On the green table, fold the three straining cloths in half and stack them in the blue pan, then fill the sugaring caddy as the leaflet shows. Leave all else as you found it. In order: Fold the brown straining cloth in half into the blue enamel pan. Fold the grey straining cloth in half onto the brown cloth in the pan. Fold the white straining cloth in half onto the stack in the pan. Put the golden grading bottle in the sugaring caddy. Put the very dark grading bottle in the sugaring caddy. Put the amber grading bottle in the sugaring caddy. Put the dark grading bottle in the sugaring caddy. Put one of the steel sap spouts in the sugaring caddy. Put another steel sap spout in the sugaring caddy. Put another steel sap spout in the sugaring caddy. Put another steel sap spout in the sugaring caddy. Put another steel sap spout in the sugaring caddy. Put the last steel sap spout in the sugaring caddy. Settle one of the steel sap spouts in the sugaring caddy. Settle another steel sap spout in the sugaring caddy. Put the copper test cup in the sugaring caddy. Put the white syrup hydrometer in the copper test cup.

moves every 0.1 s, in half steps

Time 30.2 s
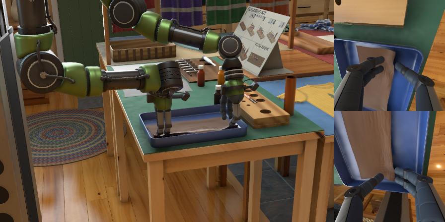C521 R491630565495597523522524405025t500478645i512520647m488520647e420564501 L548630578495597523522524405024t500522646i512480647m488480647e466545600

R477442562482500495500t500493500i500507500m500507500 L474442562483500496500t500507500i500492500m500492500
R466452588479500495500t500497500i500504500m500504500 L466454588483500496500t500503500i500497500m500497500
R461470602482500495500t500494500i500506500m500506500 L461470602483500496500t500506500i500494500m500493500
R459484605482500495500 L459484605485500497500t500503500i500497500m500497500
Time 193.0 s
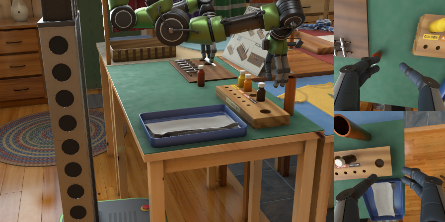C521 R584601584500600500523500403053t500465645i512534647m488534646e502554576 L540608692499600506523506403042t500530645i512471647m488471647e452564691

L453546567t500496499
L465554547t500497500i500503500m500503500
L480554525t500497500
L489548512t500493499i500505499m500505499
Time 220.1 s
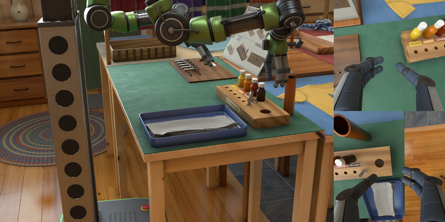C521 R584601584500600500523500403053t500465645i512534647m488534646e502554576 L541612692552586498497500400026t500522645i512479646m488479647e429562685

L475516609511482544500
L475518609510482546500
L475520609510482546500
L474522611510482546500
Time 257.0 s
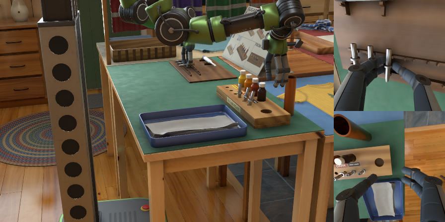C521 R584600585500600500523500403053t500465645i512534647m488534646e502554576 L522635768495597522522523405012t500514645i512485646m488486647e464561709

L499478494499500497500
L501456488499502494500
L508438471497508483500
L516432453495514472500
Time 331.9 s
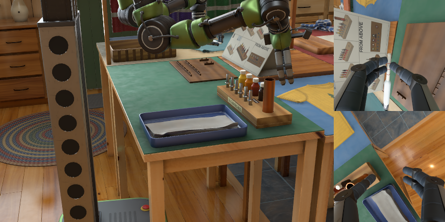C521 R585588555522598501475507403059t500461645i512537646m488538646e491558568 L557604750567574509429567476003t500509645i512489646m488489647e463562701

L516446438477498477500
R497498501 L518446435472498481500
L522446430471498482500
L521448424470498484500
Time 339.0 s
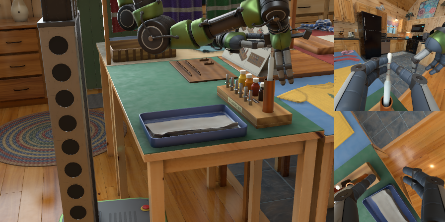C521 R585588555522598501475507403059t500461645i512537646m488538646e491558568 L581574596589501455455502411003t500510646i512489646m488490647e465562680

L498548503
L498546503
L497546501
L497544501
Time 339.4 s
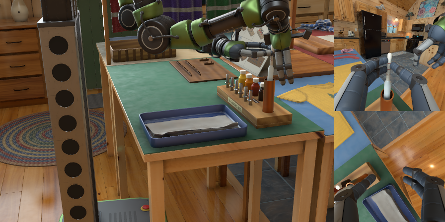C521 R585588555522598501475507403059t500461645i512537646m488538646e491558568 L581582596589501455455502411003t500510646i512489646m488490647e466561679

L497542501
L498540503
L498536503
L498532503
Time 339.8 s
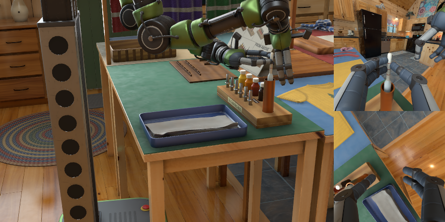C521 R585588555522598501475507403059t500461645i512537646m488538646e491558568 L581588596589501455455502411003t500510646i512489646m488490647e468561678

L497526501
L497522501
L497516501
L498512503
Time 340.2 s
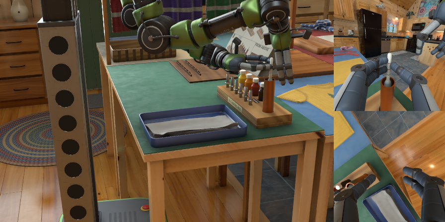C521 R585588555522598501475507403059t500461645i512537646m488538646e491558568 L581593596589501455455502411003t500510646i512489646m488490647e469561678

hold
L498504503
hold
L497500501
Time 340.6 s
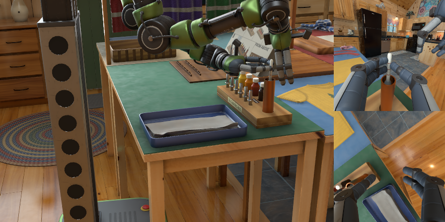C521 R585588555522598501475507403059t500461645i512537646m488538646e491558568 L581594596589501455455502411003t500510646i512489646m488490647e470560677

hold
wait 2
L499500502
L499502502
L499504502
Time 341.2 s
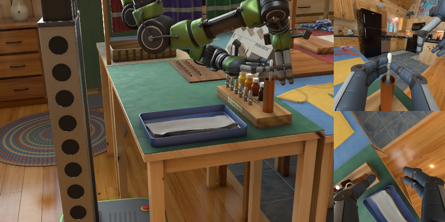C521 R585588555522598501475507403059t500461645i512537646m488538646e491558568 L581594596589501455455502411003t500510646i512489646m488490647e470560677

L496504502
L496504502
L496504502
L497504501
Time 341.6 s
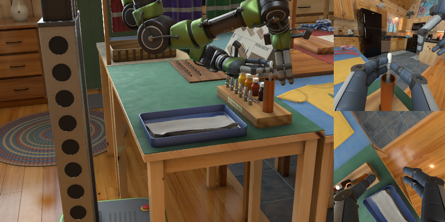C521 R585588555522598501475507403059t500461645i512537646m488538646e491558568 L581595596589501455455502411003t500510646i512489646m488490647e470560677

L499504502
L499504502
hold
L498502503
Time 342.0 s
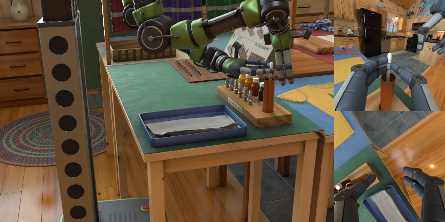C521 R585588555522598501475507403059t500461645i512537646m488538646e491558568 L581596596589501455455502411003t500510646i512489646m488490647e471560677

L496502502
L496502502
L497502501
L497502501
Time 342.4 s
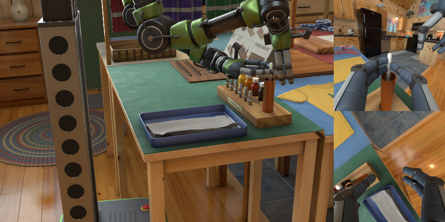C521 R585588555522598501475507403059t500461645i512537646m488538646e491558568 L581596596589501455455502411003t500510646i512489646m488490647e471560677

L499502502
L499502502
L498504503
hold
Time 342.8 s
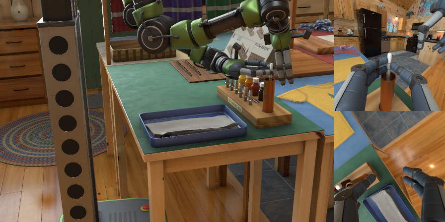C521 R585588555522598501475507403059t500461645i512537646m488538646e491558568 L581597596589501455455502411003t500510646i512489646m488490647e471560676

L499498502
L499498502
hold
hold
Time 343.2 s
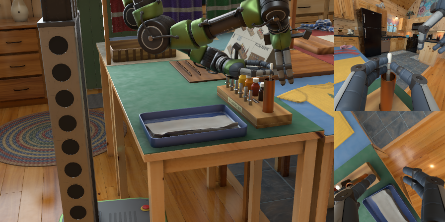C521 R585588555522598501475507403059t500461645i512537646m488538646e491558568 L581597596589501455455502411003t500510646i512489646m488490646e471560676

L496498502
hold
Lm500515493
Lt500492497i500507497m500508497
Lt500501500i500499500m500499500
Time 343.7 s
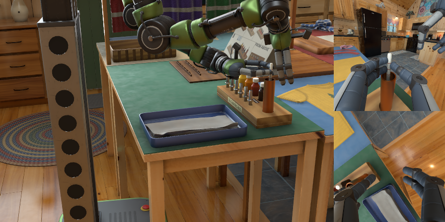C521 R585588555522598501475507403059t500461645i512537646m488538646e491558568 L581597596589501455455502411003t500510646i512489646m488490647e471560677

Lt500502500i500498500m500498500
Lt500503500i500497500m500497500
Lt500503500i500497500m500497500
Lt500510500i500492500m500492500
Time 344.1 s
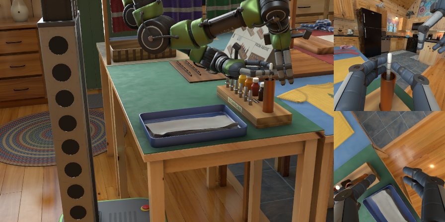C521 R585588555522598501475507403059t500461645i512537646m488538646e491558568 L581597596589501455455502411011t500514646i512485646m488486647e471560677

Lt500517500i500483501m500485500
Lt500517500i500484501m500484500
Lt500511499i500490500
Li500496500
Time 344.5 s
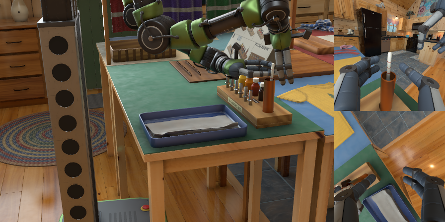C521 R585588555522598501475507403059t500461645i512537646m488538646e491558568 L581597596589501455455502411044t500531646i512470647m488470647e471560677

hold
Li500499500
hold
hold
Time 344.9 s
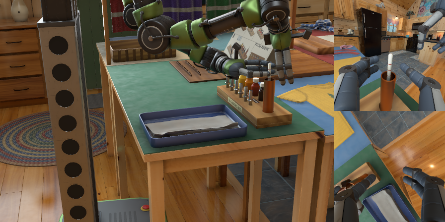C521 R585588555522598501475507403059t500461645i512537646m488538646e491558568 L581597596589501455455502411046t500532645i512469647m488469647e471560677

hold
hold
L482490509t500501500i500499500m500499500
L466482518t500503500i500497500m500497500
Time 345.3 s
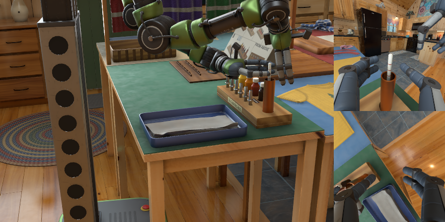C521 R585588555522598501475507403059t500461645i512537646m488538646e491558568 L580596596589501455455502411046t500532645i512469647m488469647e471560677

L447468534501500503500
L438456547501500506500t500504500i500496500m500496500
L443450565502500508500
L453452579503498509500t500503500i500497500m500497500
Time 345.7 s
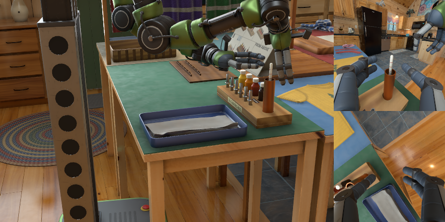C521 R585588555522598501475507403059t500461645i512537646m488538646e491558568 L572590603589504455455502411054t500536645i512465647m488465647e459563684

L465456590505498511500
L470460596505498513500t500502500i500498500m500498500
L474464601507498515500
L473468606507498515500t500502500i500498500m500498500
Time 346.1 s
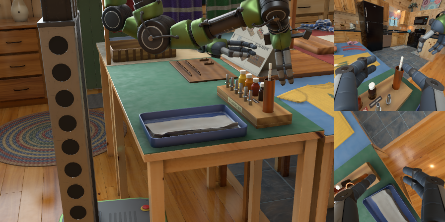C521 R585588555522598501475507403059t500461645i512537646m488538646e491558568 L568585618589512456455501410058t500538645i512463647m488463647e448564690

L473476606507498515500
L474482608507498515500
L475488607507498515500
L475492607506498516500
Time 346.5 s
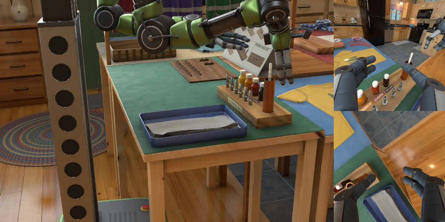C521 R585588555522598501475507403059t500461645i512537646m488538646e491558568 L564582634588521457456501410060t500539645i512462647m488462647e439564692

L476496605506498516500
L478498606506498516500
L478498606507498515500
L479498607507498515500
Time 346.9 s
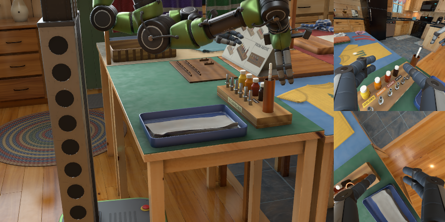C521 R585588555522598501475507403059t500461645i512537646m488538646e491558568 L561582650586530458456500410060t500539645i512462647m488462647e435563691

L479500607507498515500
L478500606507498515500
L478500606507498515500
L476500605507498515500
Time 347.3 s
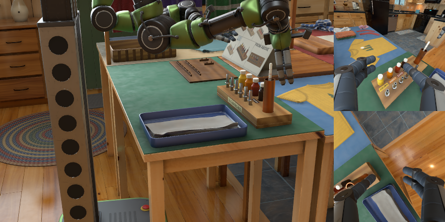C521 R585588555522598501475507403059t500461645i512537646m488538646e491558568 L558582667584537460457500410060t500539645i512462647m488462647e434563688

L478500606506498516500
L476502605506498516500
L477504608507498515500
L476504605507498515500
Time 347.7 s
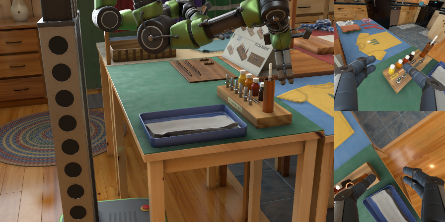C521 R585588555522598501475507403059t500461645i512537646m488538646e491558568 L555583681581544462457500410060t500539645i512462647m488462647e437563686

L478506599507498515500
L479504587505498513500
L483504571505498511500
L485504553504500508500
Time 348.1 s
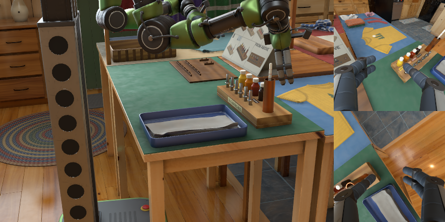C521 R585588555522598501475507403059t500461645i512537646m488538646e491558568 L552584696578552464458500409060t500539645i512462647m488462647e442564687

L492502533
L495500518
hold
hold
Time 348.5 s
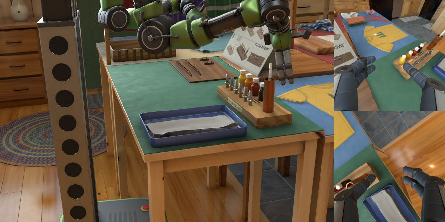C521 R585588555522598501475507403059t500461645i512537646m488538646e491558568 L551584699577553464458500409060t500539645i512462647m488462647e444564688

hold
hold
hold
hold
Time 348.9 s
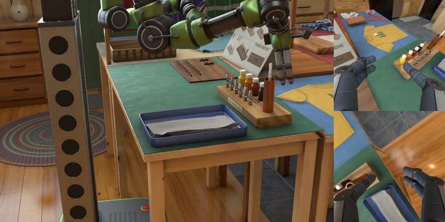C521 R585588555522598501475507403059t500461645i512537646m488538646e491558568 L551584699577553464458500409060t500539645i512462647m488462647e444564688

L498500499
hold
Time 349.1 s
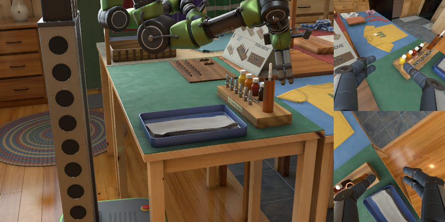C521 R585588555522598501475507403059t500461645i512537646m488538646e491558568 L551584699577553464458500409060t500539645i512462647m488462647e444564688

hold
hold
hold
hold
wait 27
done
